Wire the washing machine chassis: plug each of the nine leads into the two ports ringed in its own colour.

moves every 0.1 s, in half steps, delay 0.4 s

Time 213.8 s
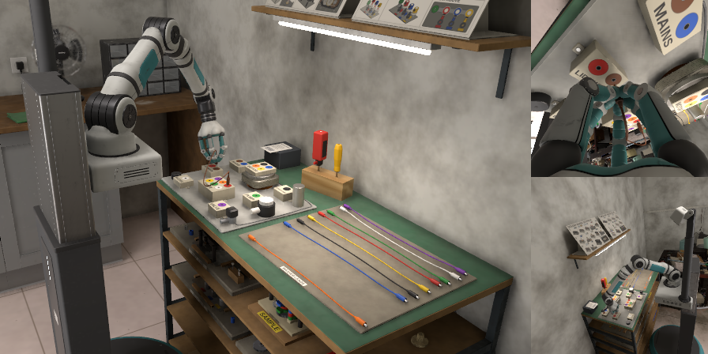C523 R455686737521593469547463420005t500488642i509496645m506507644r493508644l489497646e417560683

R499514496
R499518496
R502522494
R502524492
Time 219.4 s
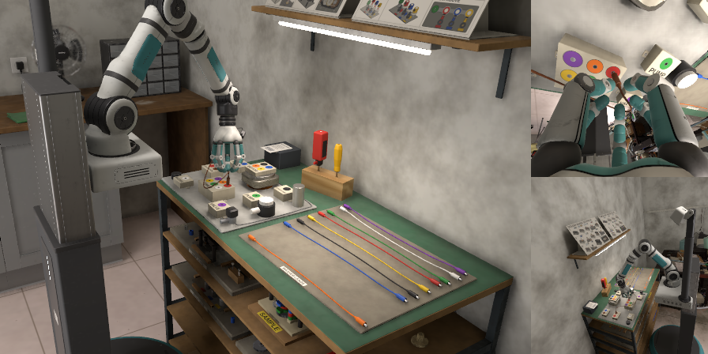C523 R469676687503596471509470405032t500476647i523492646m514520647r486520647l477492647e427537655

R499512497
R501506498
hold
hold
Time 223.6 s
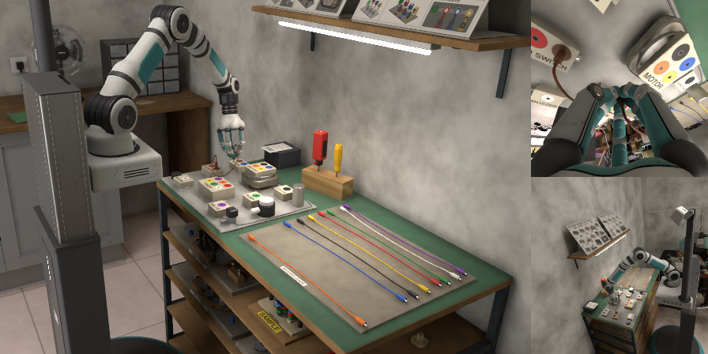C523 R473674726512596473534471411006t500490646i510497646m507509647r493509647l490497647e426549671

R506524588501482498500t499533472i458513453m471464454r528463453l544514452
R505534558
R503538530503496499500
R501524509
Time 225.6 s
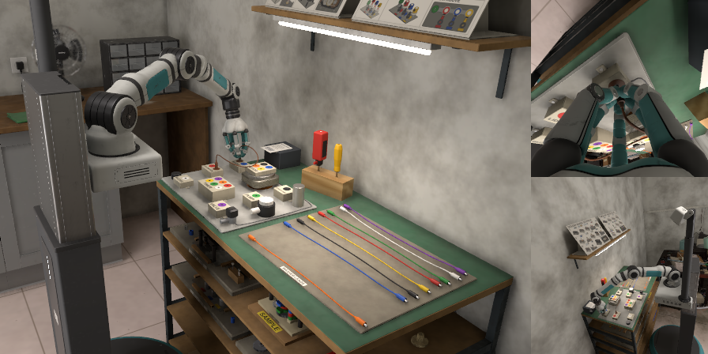C523 R476689761518596478556472422006t500491646i510497646m507509647r493510647l490497647e427584690

R502528492t499532473i458512452m471464453r528463452l544515451
R502528492t499532473
R502530492t500532471i459513455m473462452r528462452l544513451
Rt500532472
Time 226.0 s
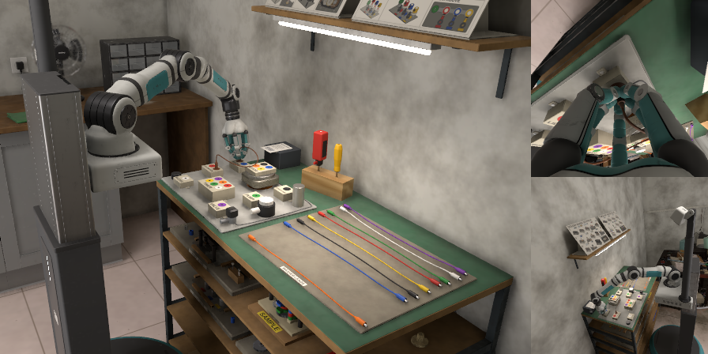C523 R476690762518596479556472422006t500491646i509498646m507509647r493510647l490497647e427586691

R502522492
R502508494
R502502494
R502502494
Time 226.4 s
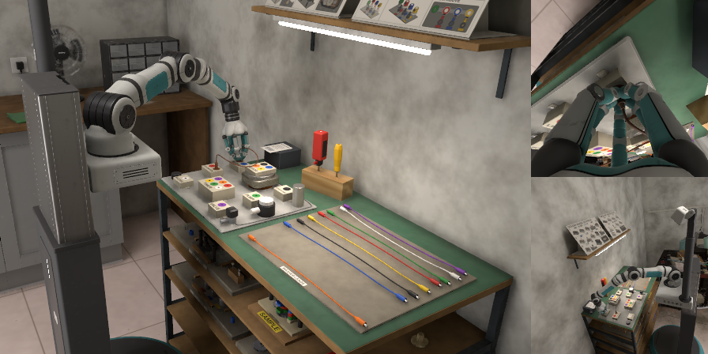C523 R476691762518596479556472422005t500492645i509498645m507510647r493510647l491498646e427587691

hold
hold
R502498494
R502494494
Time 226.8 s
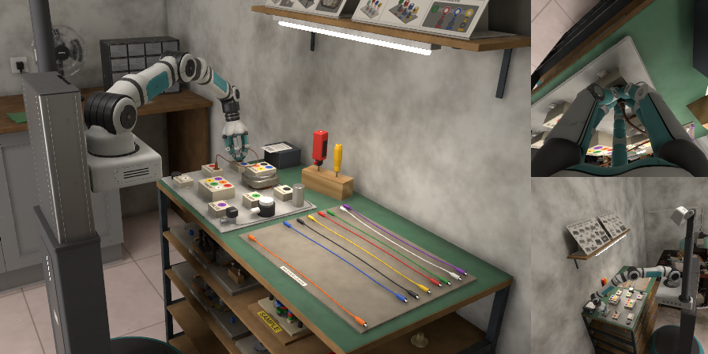C523 R476691762518596478556472422005t500492645i509499646m508509647r493510647l491498646e427587691

R502492494
hold
hold
Rt500518488i475507481m483478480r517477480l527508480
Rt500501500i499500500m500499500r500499500l501500500
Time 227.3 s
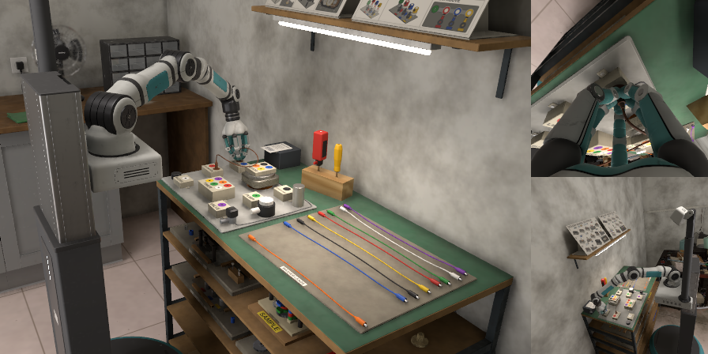C523 R476691762518596479556472422005t500492645i509498646m508509647r493510647l491498646e427586691

Rt500499500i501500500m500501500r500501500l499500500
hold
Rt500501499m500500499r500500499
Rt500501499i500501499m500500499r500500499l500501499
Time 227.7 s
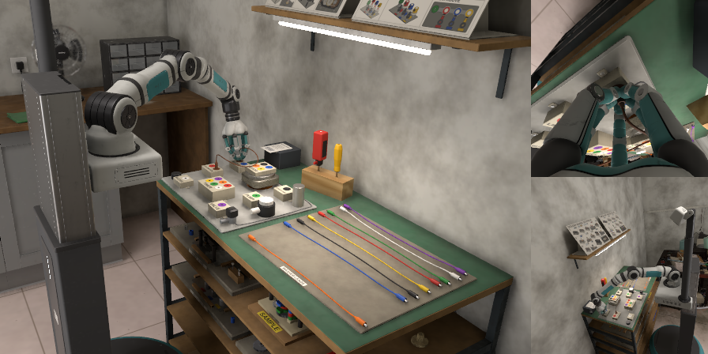C523 R476691762518596479556472422006t500491646i510498646m508509647r493510647l490498647e427586690

Rt500497499i504499499m502503499r498503499l497499499
Rt500491498i507498499m503506499r496507498l491497498
Rt500488499i507497500m503506499r495507499l490496498
Rt500492500i506497501r497504500l493497500
Rt500497501l497499501
Rt500501501l500500501
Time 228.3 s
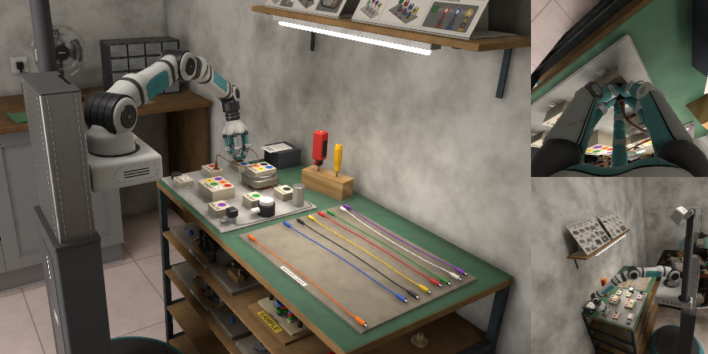C523 R476690761518596479556472422012t500488646i513497646m510511647r491512647l487496647e427586690

R499496497
R499490496
R499474496
R499454496
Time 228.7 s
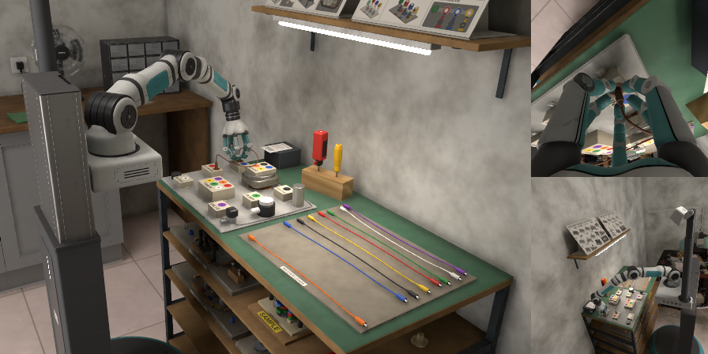C523 R476690761518596478556472422028t500478646i520494646m513517646r487518646l479493646e427586690

R497428495502500501500
R492402491504500499500
R487390488513498500500
R480396483523498501500
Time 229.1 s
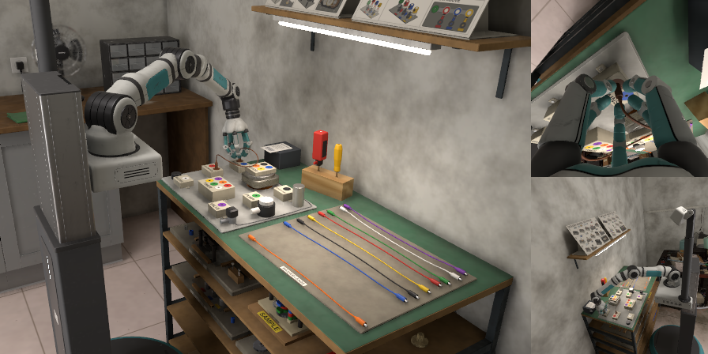C523 R476687761518596478556472422027t500479646i520494647m513517646r487518646l479493646e427584690

R479402479529498501500
R478406476533496502500
R477406472537496501500
R478410464539498502500
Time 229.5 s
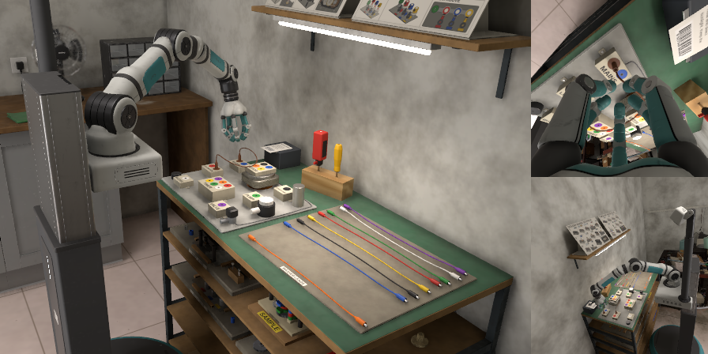C523 R474667760518597485557477421027t500479646i520494647m513517646r487518646l479493646e425568685

R491418436535498501500
R508434408531496501500
R528464387520498502500
R543498379
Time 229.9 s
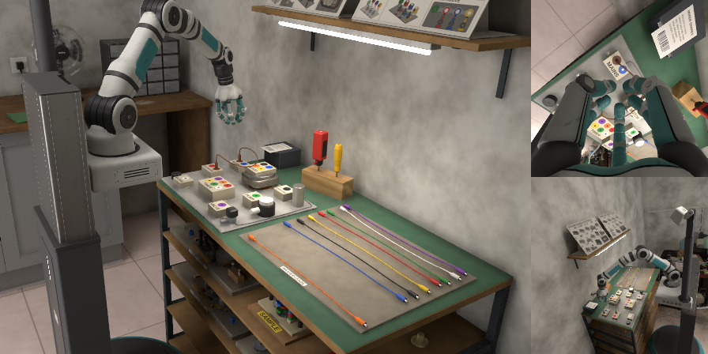C523 R470650757518598507558495419027t500479646i520494647m513517646r487518646l479493646e419544669

R551522380499500504500
R555530381496498505500
R557532382494498506500
R557534382493500508500
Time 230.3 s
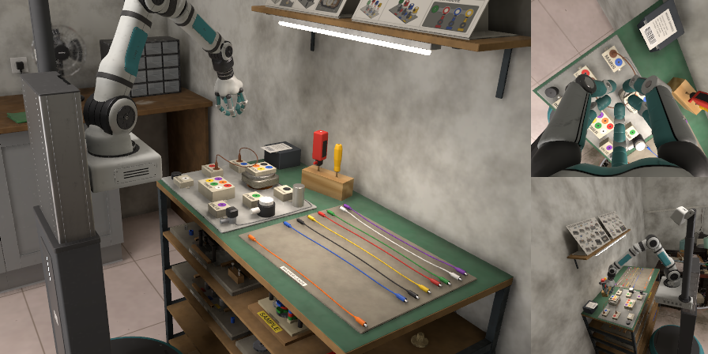C523 R472637737517594530560515421027t500479646i520494647m513517646r487518646l479493646e414527646

R556534383493500510500
R556534383493498510500
R556536383493498510500
R556538383492500512500
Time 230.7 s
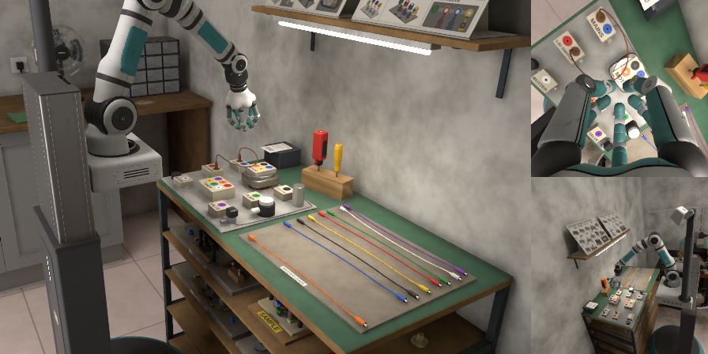C523 R484643712513595528560515421027t500479646i520494647m513517646r487518646l479493646e416525637

R555544387492500512500
R554548389493498510500
R552556391493498510500
R552562395493500510500
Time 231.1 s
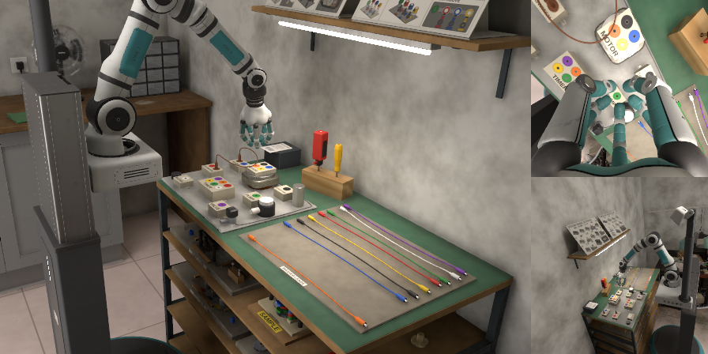C523 R496651687505597524559516421027t500479646i520494647m513517646r487518646l479493646e424526632

R549570398493500508500
R548574402496500507500
R545574405496498507500
R542574408
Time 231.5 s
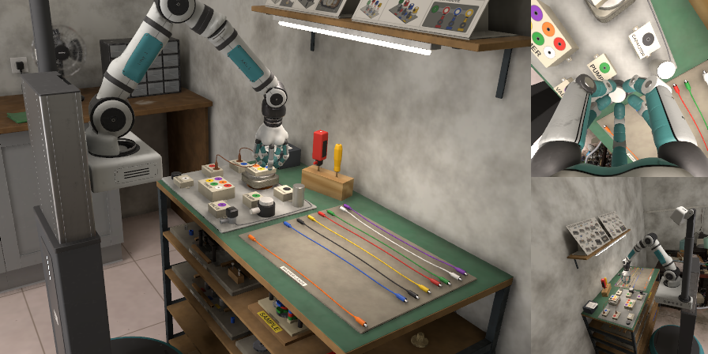C523 R507663664496598519559518421027t500479646i520494647m513517646r487518646l479493646e437531628

R535564423497500501500
R528550440
R515528465
hold
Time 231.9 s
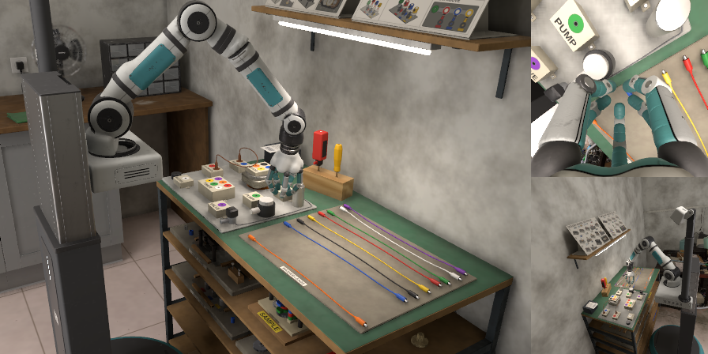C523 R518679644489598516558519421027t500479646i520494647m513517646r487518646l479493646e453542623

hold
hold
hold
hold
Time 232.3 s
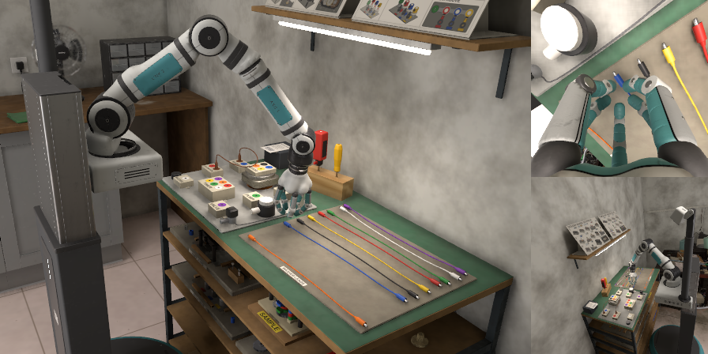C523 R523688633489598516558519421027t500479646i520494647m513517646r487518646l479493646e461551617

hold
R497498501
hold
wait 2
R498520499
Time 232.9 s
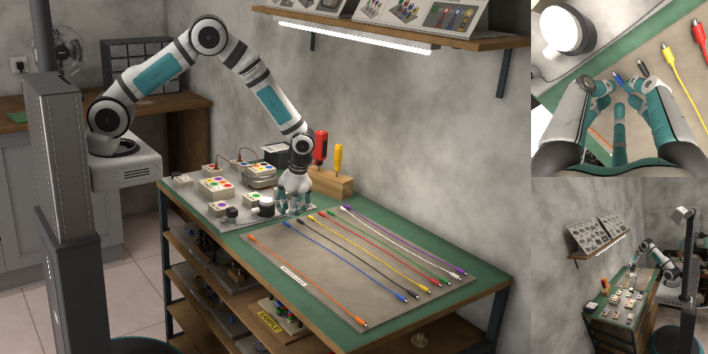C523 R523688633489598515558519420027t500479646i520494647m513517646r487518646l479493646e461551617

R499540497498502499500
R499544497
R498534499
R496524499
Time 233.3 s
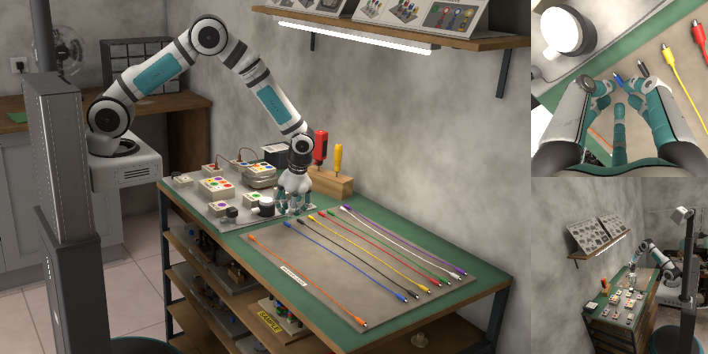C523 R523688633489598515558518421027t500479646i520494647m513517646r487518646l479493646e461551618

R498516499
R498510499
R497506501
R497502501
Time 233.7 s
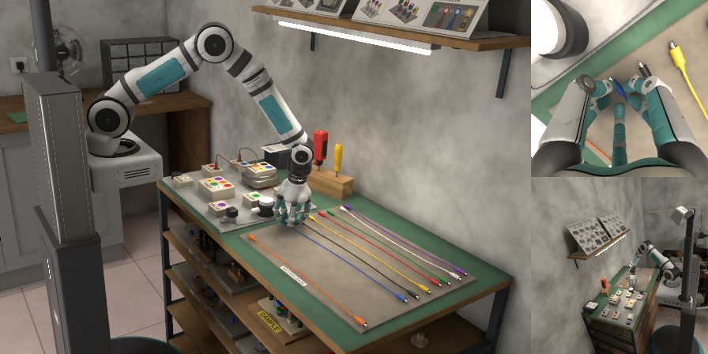C523 R523696633489598514557518420027t500479646i520494647m513517646r487518646l479493646e465556618

R495502503
R494502506t500499501
R494502506
Rt500497502
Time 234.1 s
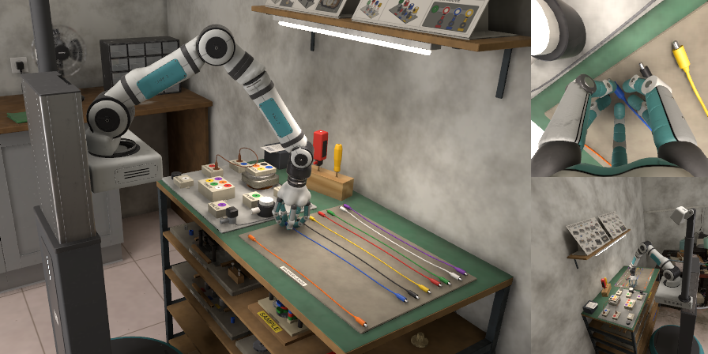C523 R522699633489598514557518420027t500479646i520494647m513517646r487518646l479493646e466557618

hold
hold
Rt500497501
R497502501t500499500i498501500m499499500r501498500l502500500
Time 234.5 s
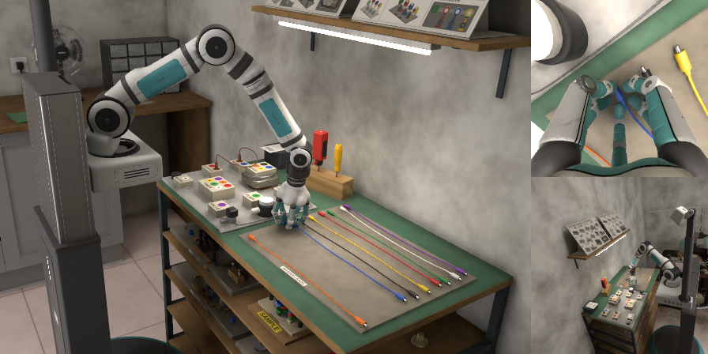C523 R522699634489598514557518420026t500480646i520494647m513517646r487518646l479493646e466557619

R495500503i495501500m497497500r503496500l504501500
R495500503l504501500
R495498503i495502500m497496500r503496500l504502500
R495498503i495502500m498496500r503496500l504502500
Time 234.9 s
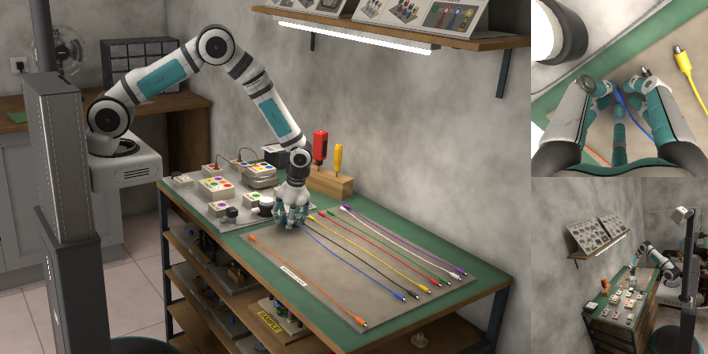C523 R522699634489598514557518420027t500479646i520494647m513517646r487518646l479493646e466557619

R495498503i495502500m498496500r500499500l505502500
R497496501i495502500m500500499l505501500
R497494501i494502499m500501499r500501499l505501500
R498492499i499500499l505501499
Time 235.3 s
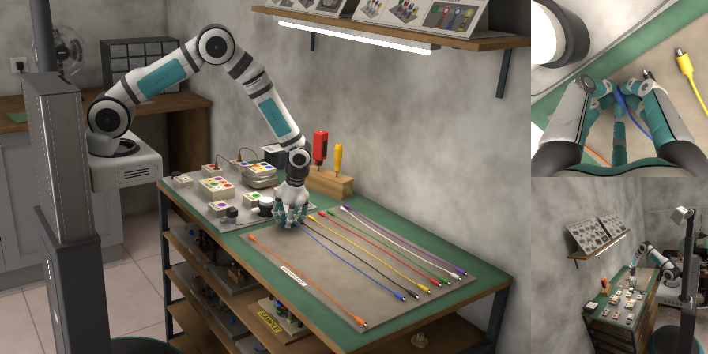C523 R521699635489598514557518420022t500479646i515495647m510514647r490514647l483495647e466557619

R498490499t500510495i485505490m491488492r510488492l514504491
R498486499t500523487i469510474m480473478r520473477l530510475
R498478499t500532476i458513455m474464459r526464459l541513456
R498470499t500525481i457515452m474467459r526466459l541515454
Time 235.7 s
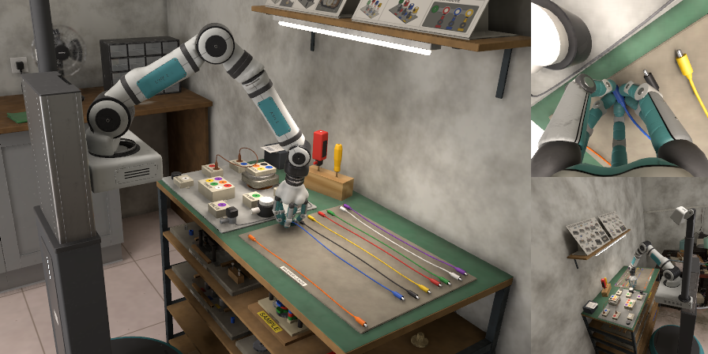C523 R521699636490598514557518420022t500478646i512496648m510514646r489514647l487496648e465557620

R498458499t500520484l541515453
R498458499t500518486m474469461r526470461l540515455
R501472498t500514490i462514461m476473468r524473468l537514462
R498490499
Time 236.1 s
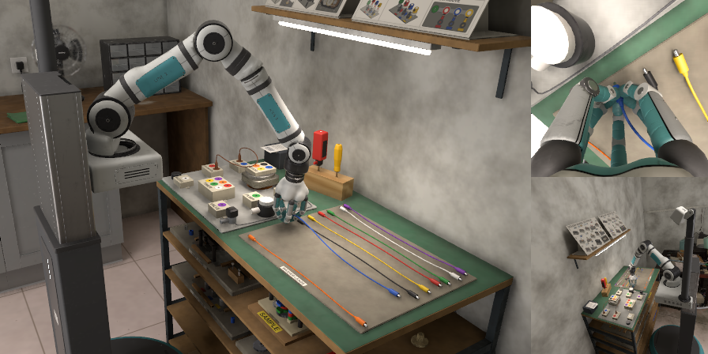C523 R521695636490598514557518420006t500490640i510496646m508508644r491508644l490496646e464555619

Rr525473468
hold
hold
hold
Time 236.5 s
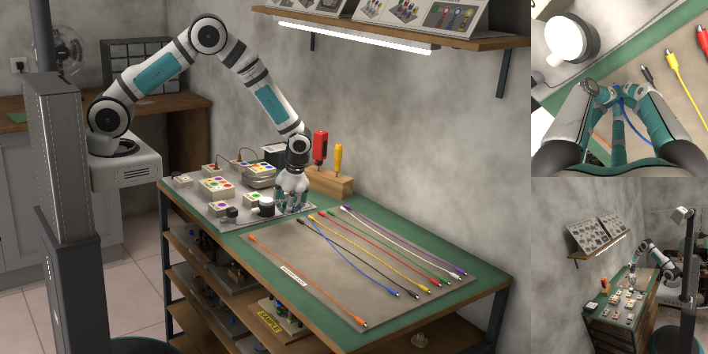C523 R521689635490598514557518420006t500490640i510496646m508508644r491508644l490496646e461550619

Rt500513491i461514460r525473467
R492488504
R477458520497500497500m475473467r526473467l537515461
R460432540494498494500
R439420558488498490500
R424428572485498489500t500512492r526473466l537514461
R414444584481496486500
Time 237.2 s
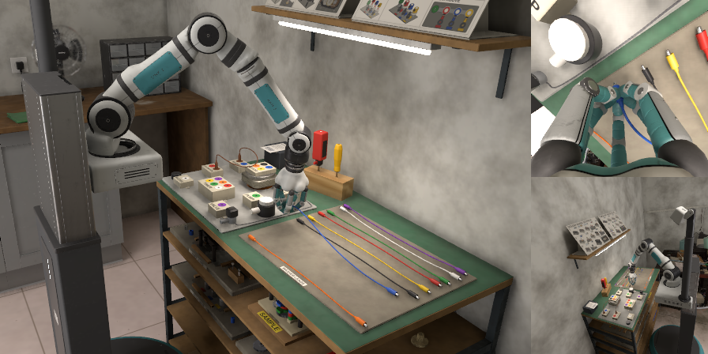C523 R520687636490598514557518420006t500490641i510496646m508508644r492508644l490496646e460550619

R411464589480496485500
R410480593478496484500i461515459m474473466
R417492597476496484500t500513491i460515456m473472463r527472463l539515458
R430496608476498482500
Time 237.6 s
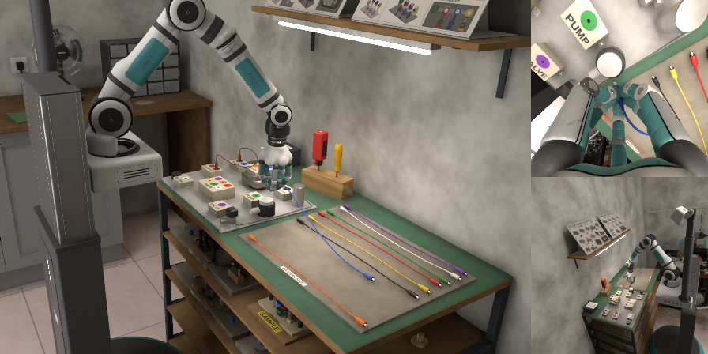C523 R507672649497600505559505420006t500490641i510496646m508508644r492508644l490496646e445536625

R455498616476498482500
R488500622476498482500
R521500620478498484500t500512493r528472463
R550500614480496485500
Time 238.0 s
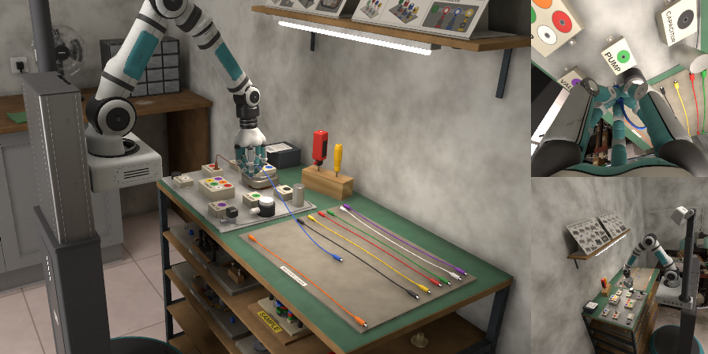C523 R489668669510599487561484423006t500490641i510496646m508508644r492508644l490496646e430530636

R565500605481496486500
R568504597485498489500t500514491i459515453m471471460r529471460l540515455
R560506582488498490500t500515490i458516450m471470457r529470457l541515452
R546512561494498494500
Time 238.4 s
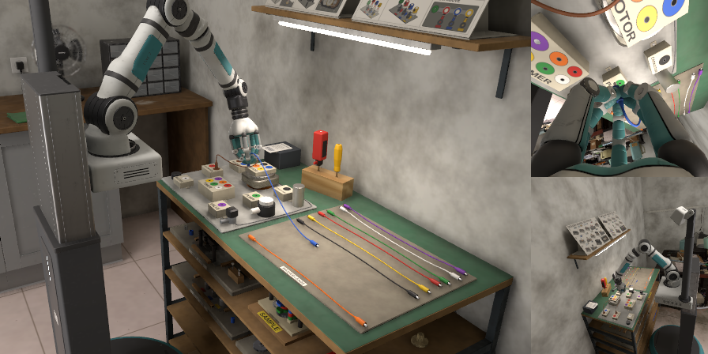C523 R489668695523593471559463429006t500490641i510496646m508508644r492508644l490496646e428537654

R530514537r529470456
R514508515501500498500
hold
Rt500514491r530470456
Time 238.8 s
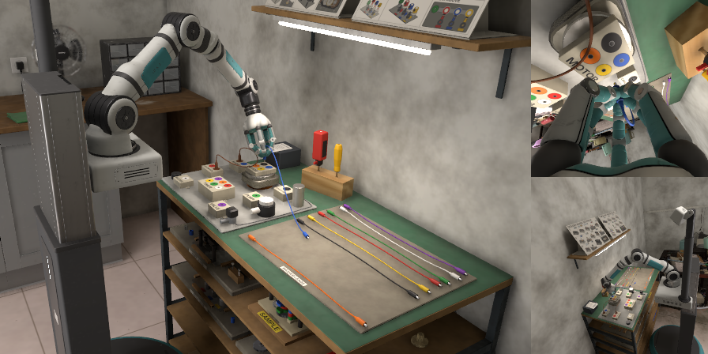C523 R503670715530587461557451435006t500490641i510496646m508508644r492508644l490496645e434554670

hold
hold
hold
R501498496
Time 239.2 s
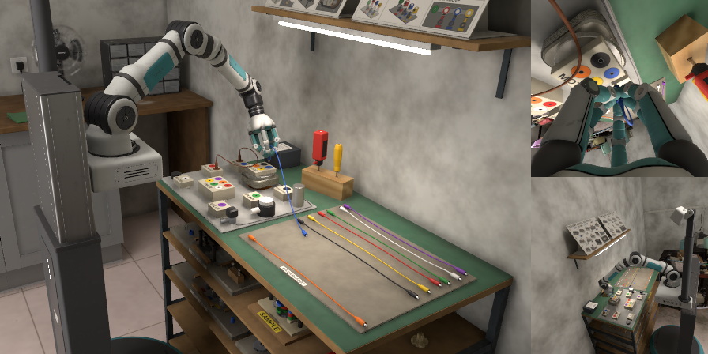C523 R505671718531586460557450435006t500490641i510496646m508508644r492509644l490496645e437561674

Rt500513492m470471458
hold
R499498496
hold
hold
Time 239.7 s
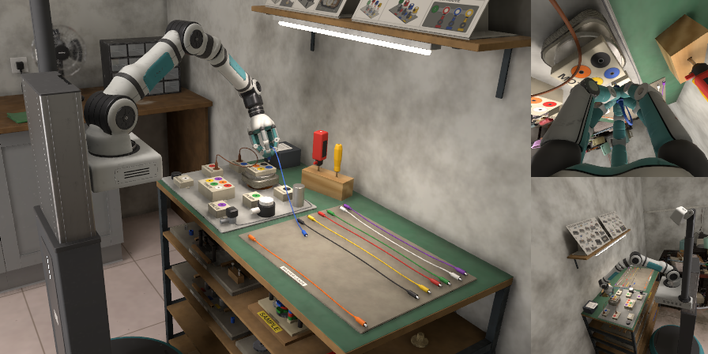C523 R506671718531587461557450435006t500490641i510496646m508508644r493509644l490496645e437561673

hold
R499502497505500504500t500512493m470470457r530469455
R499508496509500505500
R502514494507500504500
R501516496i458516449m470471458l541516451
